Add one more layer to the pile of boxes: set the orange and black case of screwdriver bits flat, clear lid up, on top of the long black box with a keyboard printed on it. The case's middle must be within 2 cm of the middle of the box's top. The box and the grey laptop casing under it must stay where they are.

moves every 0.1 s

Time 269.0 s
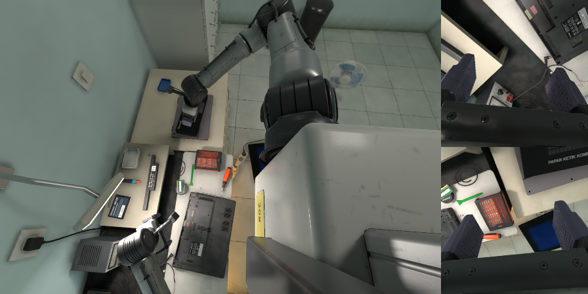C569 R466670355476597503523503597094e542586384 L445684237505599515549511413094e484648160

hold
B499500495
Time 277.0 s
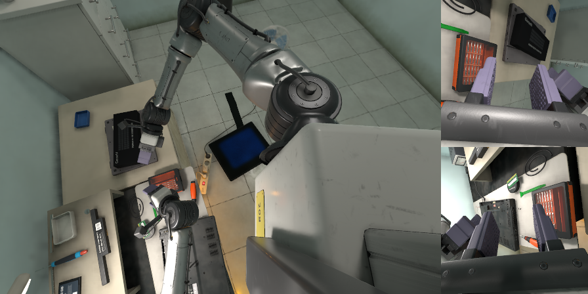C569 R428659299464558427477571567047e488575374 L439659267426558535476430567046e472641170

R500522500e500522500 L500522500e500522500
R500522500e500522500 L500522500e500522500
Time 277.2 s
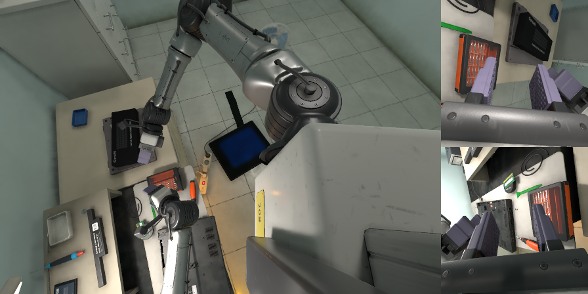C569 R428659299464558427477571567047e488575374 L439659267426558535476430567046e472641170

R500521500e500522500 L500521500e500522500
R500521500e500521500 L500521500e500522500
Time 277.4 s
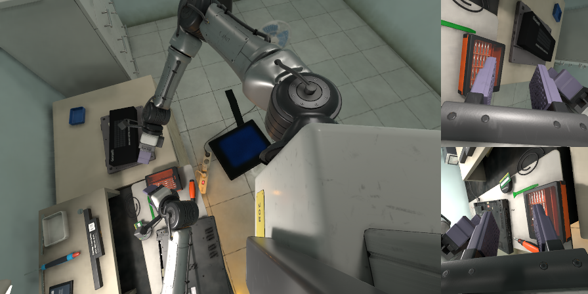C569 R428659299464558427477571567047e488575374 L439659267426558534476430567046e472641170

R500521500e500521500 L500521500e500522500
R500522500e500522500 L500522500e500522500
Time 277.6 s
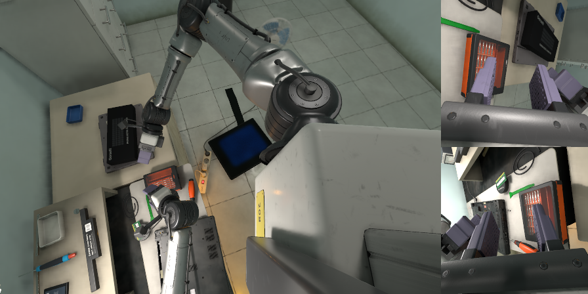C569 R428659299464558427477571567047e488575374 L439659267426558535476430567046e472641170

R500522500e500523500 L500522500e500522500
R500522500e500522500 L500522500e500522500
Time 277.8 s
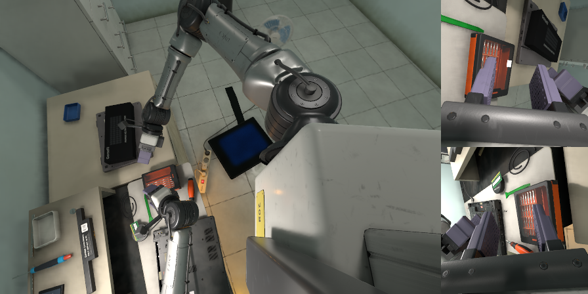C569 R428659299464558427477571567047e488575374 L439659267426558534476430567046e472641170

R500522500e500522500 L500522500e500522500
R500522500e500522500 L500522500e500522500
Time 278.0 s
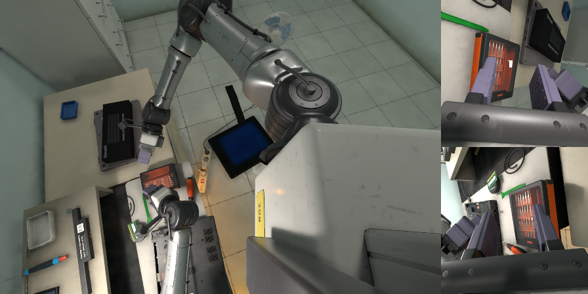C569 R428659299464558427477571567047e488575374 L439659267426558534476430567046e472641170

R500521500e500521500 L500521500e499522500
R500517500e500518501 L500517500e498521501
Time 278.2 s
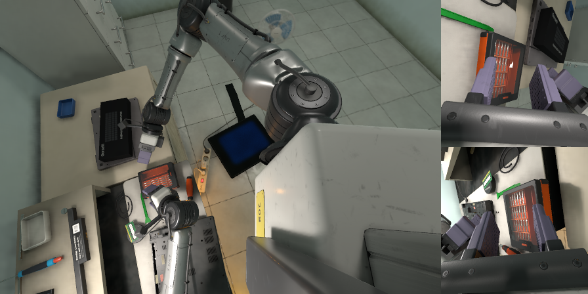C569 R428659299464558427477571567047e488575374 L439659267426558534476430567046e472641170

R500512500e501513501 L500512500e498516501
R500507500 L500506500e499509501
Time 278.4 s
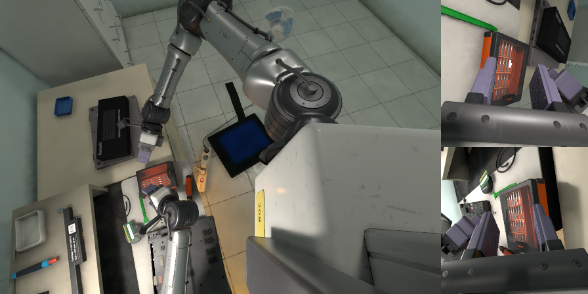C569 R428657299464558427477571567047e488575374 L439657267426558534476430567046e472642170

hold
hold
hold
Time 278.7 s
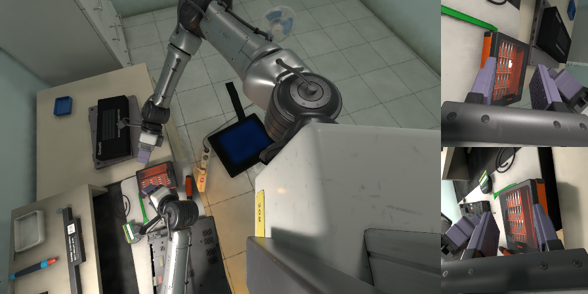C569 R428657299464558427477571567047e488575374 L439657267426558534476430567046e472642170

hold
R500510500500500500492 L500511500500500500492
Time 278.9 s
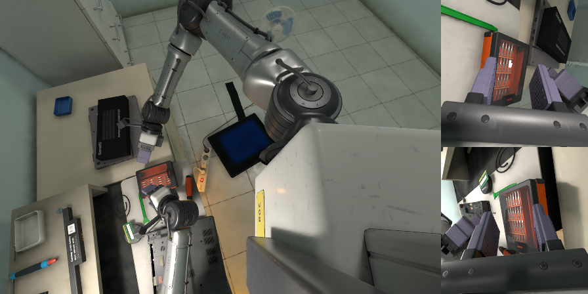C569 R428658299464558427477571567047e488575374 L439657267426558535476430567046e472642170

R500521500 L499521500
R500531498 L498531501
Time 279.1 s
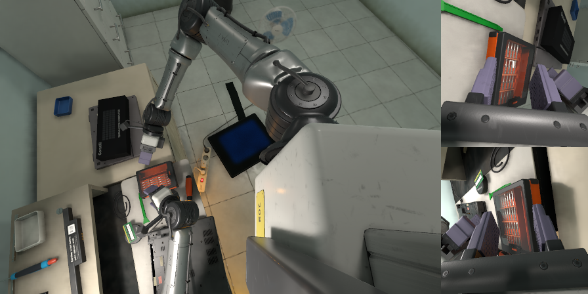C569 R428663299464558427477571567047e488578373 L439663267426558534476430567041e473643170

R501533494 L497533504
R503527488 L495526511
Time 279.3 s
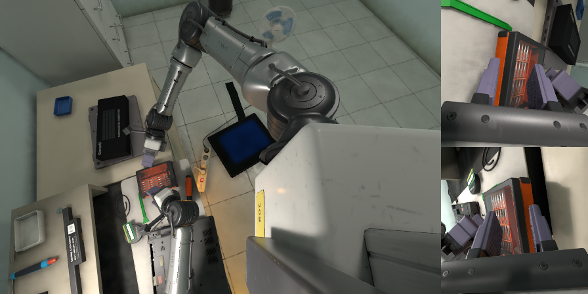C569 R428670297464558426477571567039e487584372 L438670268426558534476430567038e475644170

R505517484500501500495 L494516517500501500495
R505507485 L494507518
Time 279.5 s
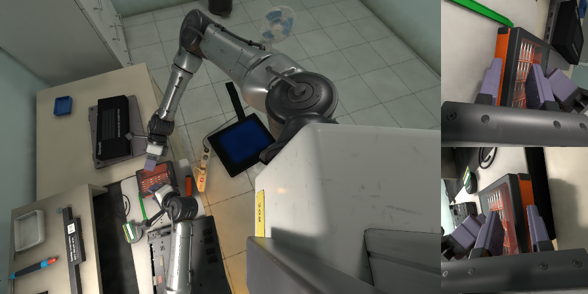C569 R428672295463558427477570567035e487589371 L437672271426558534476430567034e475645173

R504502489 L495502514
R506500487499499500500 L497500512
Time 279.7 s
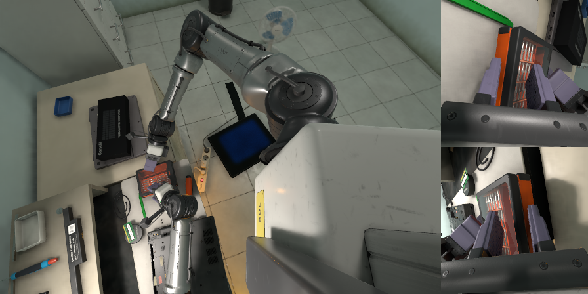C569 R428672295462559429477569569036e487589371 L436673272427559533476432569036e475644175

hold
hold
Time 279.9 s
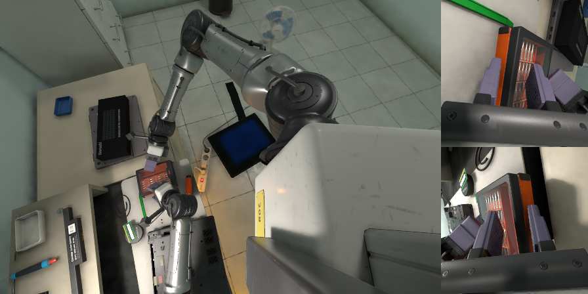C569 R429672295461560429477568570036e488589371 L436673272427560533475432569035e475644175

hold
R506500487496498498496 L498499510504500501496
R505499487 L498498510
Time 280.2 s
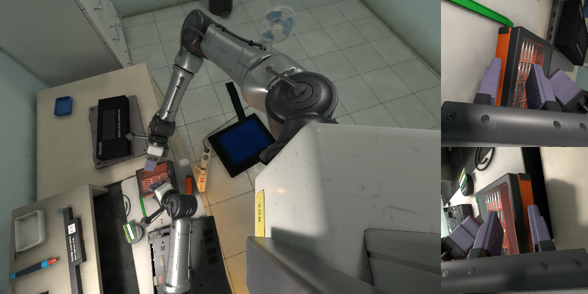C569 R429672295462560430476567570036e487589371 L436673272427560532475432569035e475644176

hold
R505498487 L498497509
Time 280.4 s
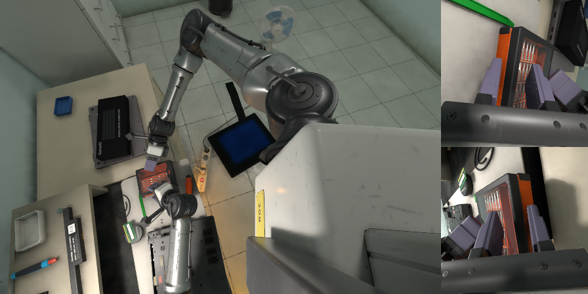C569 R428672295462560430476567570035e487588371 L436673272427560532475433570034e475644176

R505497486 L498495510505501502496
R505495486 L498493510
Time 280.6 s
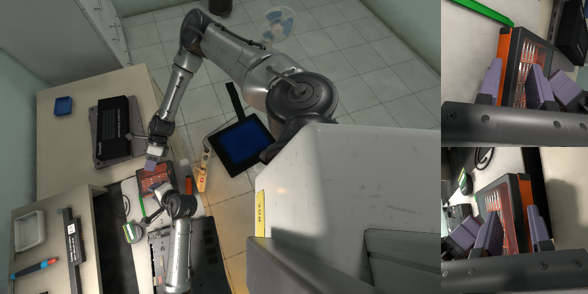C569 R429672295462560430476567570035e487588371 L436673272427560532475433570033e475644176

R505491486495499498496 L497489510504501501496
R504487486 L496485510504501501500
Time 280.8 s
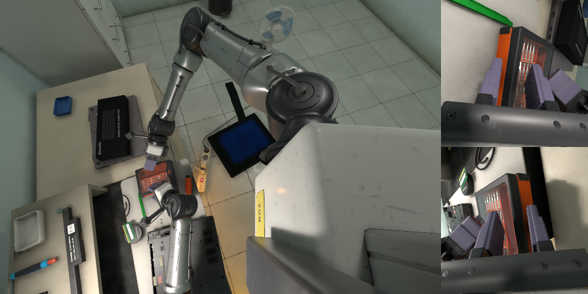C569 R429671295461560430477567571033e487587371 L437671272427560532475432570033e474644176

R503482487495500498500 L494480511504502501500
R500477489495501498500 L491475513504503502500
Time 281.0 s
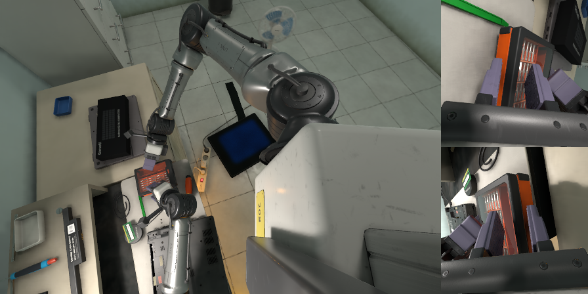C569 R429668295461560431477567571033e487585372 L436668272427560533476433570033e473643175

R494474493494502498496 L484471516504505502500
R486473497494503498500 L476471520505506501500
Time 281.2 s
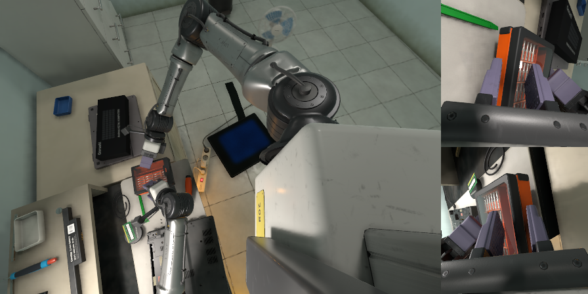C569 R427663296459560431479567571033e487581373 L434664273428560534478433571033e470641176

R477476502495505498506 L465474526505508501500
R469481506495506499500 L457479530505508501500
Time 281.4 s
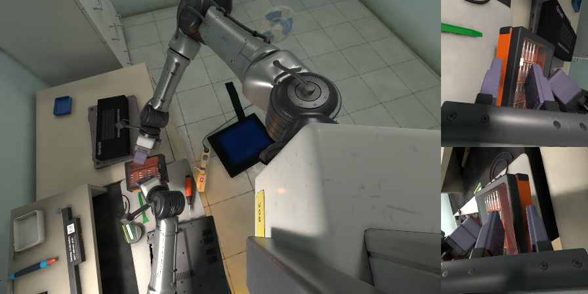C569 R422659299456560433483567572032e487577373 L428659276430560538481433571033e466638177

R464487508495506499500 L454485532504508501500
R463491508495506499500 L454489533505508501500
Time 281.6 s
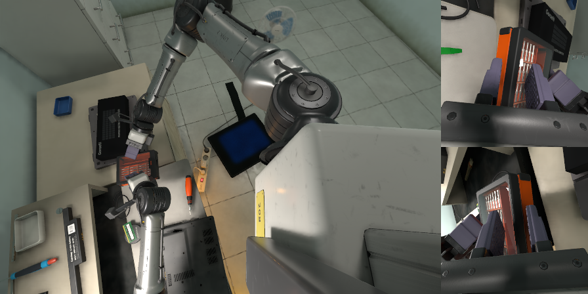C569 R415656304453560435486568572032e485575372 L419657280432560541484433572033e461633180

R462494508496505499500 L456492533505508501500
R463496507496505499506e481500487 L457493533504508501500
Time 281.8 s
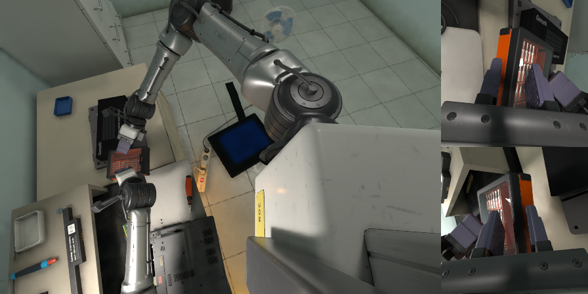C569 R407655309450560437490568573032e482574370 L409656284434560545488432573033e457629184

R466497505496504499500e482501487 L463494531504506501500
R471497502496503500500e483502487 L469494528504505500500
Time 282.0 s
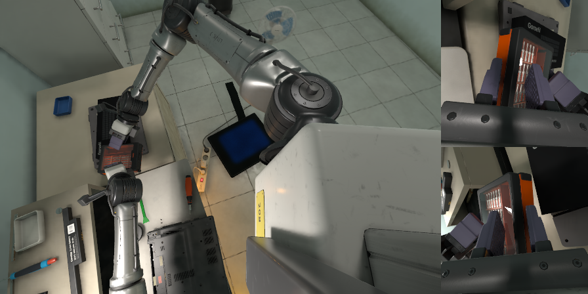C569 R399655313447560440493568573031e479574368 L401656288435560547491432573033e454624188

R478498498496501500500e486505489 L478495524505504500500
R485498494496501500500 L486495521504504500500
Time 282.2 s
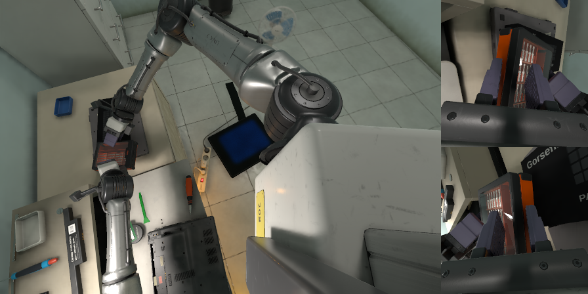C569 R394655315446559441494568573031e477574366 L395656291437560549493432573033e452621191

R493499490 L495496517
R497497487 L500495514
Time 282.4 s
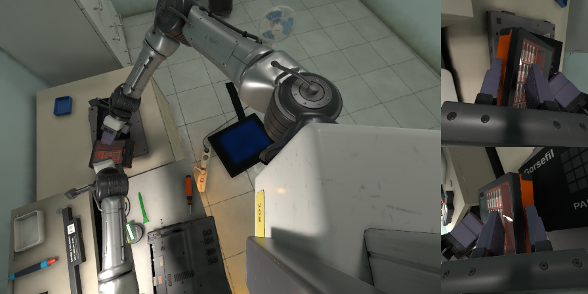C569 R393655317445560441496568573031e476574366 L393655292437560550494432573033e451620193

hold
hold
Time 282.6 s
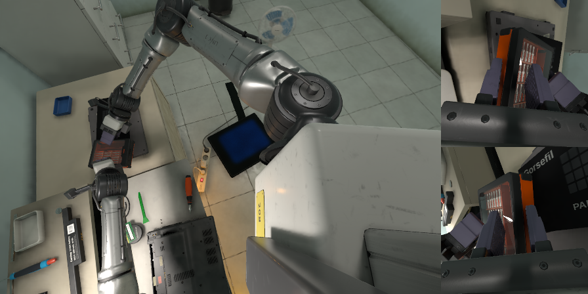C569 R392655317445560442496568573031e476573366 L393655292437560550493432573033e451620193

B501500499
B506503491
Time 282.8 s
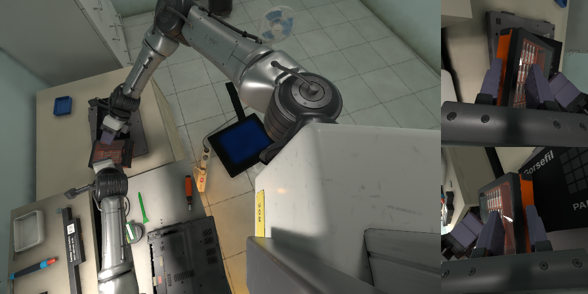C569 R392655317445560442496568573031e476573366 L393655292437560550493432573033e451620193

B516508476
B528513459
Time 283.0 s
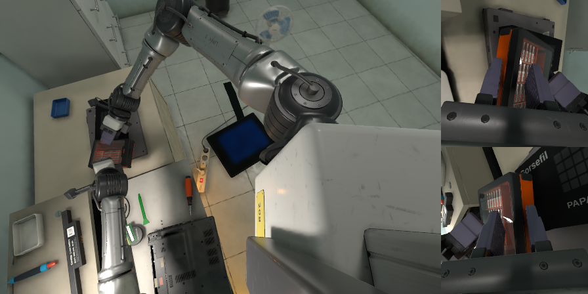C569 R393655317445560442496568573031e475573366 L393656292437560550493432573033e451620193

R495497485 B538519444
B545524434
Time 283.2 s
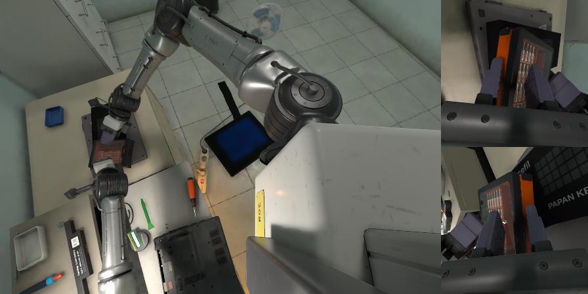C569 R393655317445560442496568573031e475574366 L393656292437560550493432573033e451620193

B548528428
B546531428
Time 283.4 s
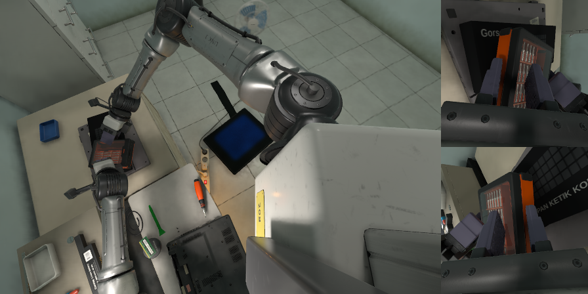C569 R392655317445560442495568573031e476574366 L393655292437560550493432573033e452620193

B541531433
B533527443
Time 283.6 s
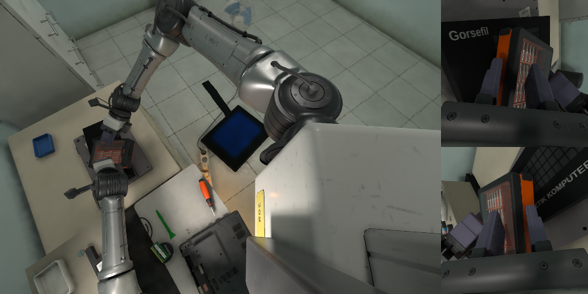C569 R392655317445560442495568573031e476574366 L393655292437560549493433573033e452620194

B524522456
L505495514 B514514472
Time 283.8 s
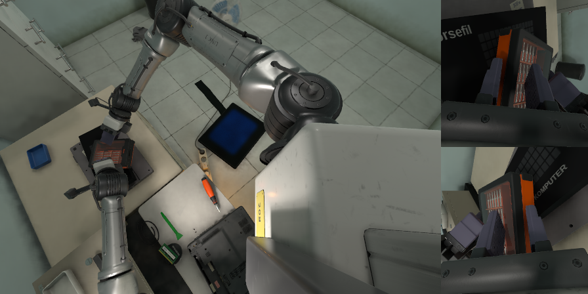C569 R392655316445559442495568573031e476574366 L393655292437560549493433574033e452620194

hold
hold
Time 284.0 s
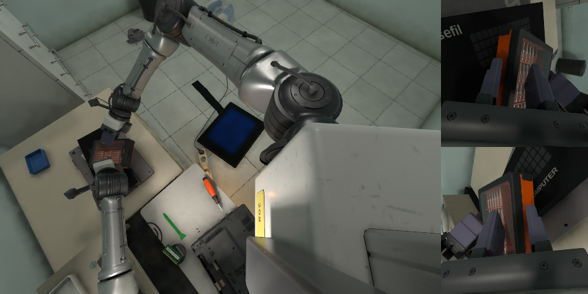C569 R392655316445559441495568573031e476574366 L393655292437560549493433574033e452620194

hold
hold
